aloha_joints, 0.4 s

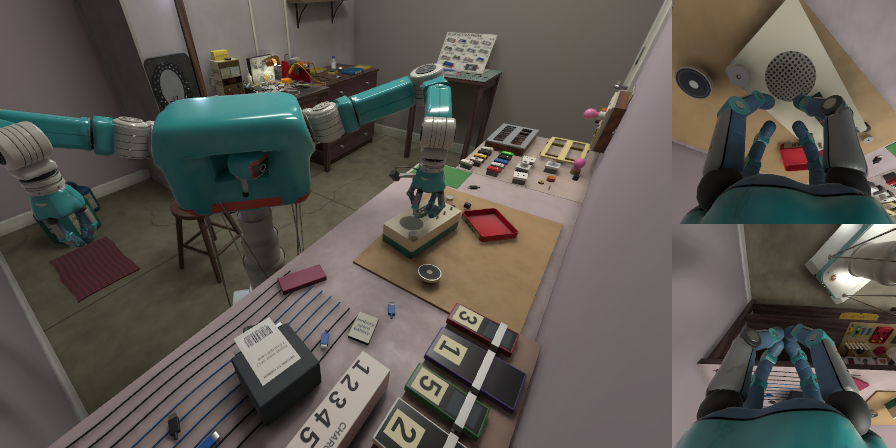R joints 105 90 -84 124 113 -88 -33, 369 -318 177, 0 0 -100, 3 100 0, 5, tips 0 -9 124, 9 0 124, 0 9 123, -9 0 123. L joints 96 111 -93 117 -75 82 -122, 347 485 118, 0 0 -100, -83 -56 0, 32, tips 0 23 124, 23 0 123, 0 -23 123, -23 0 123. Torso joints 339. Base. Camera 984 138 598, -79 13 -60, 18 98 -2
[1.675, 1.930, -1.630, 2.050, -1.311, 1.425, -2.129, 0.26, 0.000, 0.023, 0.124, 0.023, 0.000, 0.123, 0.000, -0.023, 0.123, -0.023, 0.000, 0.123, 1.839, 1.565, -1.458, 2.163, 1.967, -1.536, -0.580, 0.04, 0.000, -0.009, 0.124, 0.009, 0.000, 0.124, 0.000, 0.009, 0.123, -0.009, 0.000, 0.123, 0.339, 0.000, 0.000, 0.000]

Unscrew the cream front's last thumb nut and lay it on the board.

[1.754, 1.762, -1.679, 1.996, -1.296, 1.409, -2.530, 0.25, 0.000, 0.023, 0.124, 0.023, 0.000, 0.123, 0.000, -0.023, 0.123, -0.023, 0.000, 0.123, 1.839, 1.565, -1.459, 2.165, 1.967, -1.535, -0.580, 0.03, 0.000, -0.009, 0.123, 0.010, 0.000, 0.123, 0.000, 0.009, 0.123, -0.009, 0.000, 0.123, 0.339, 0.000, 0.000, 0.000]
